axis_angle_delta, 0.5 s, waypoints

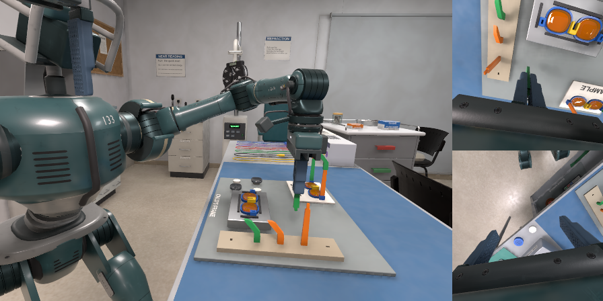R 378 -176 304, 0 0 -100, 0 100 0, 110. L 509 245 108, 0 0 -100, -49 87 0, 4. Base. Camera 662 -257 300, -55 81 -23, 82 57 3

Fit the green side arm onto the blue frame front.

left position: -10.4 5.0 1.1; rotation: -0.09 1.00 0.02 0.5; gripper: 0.0
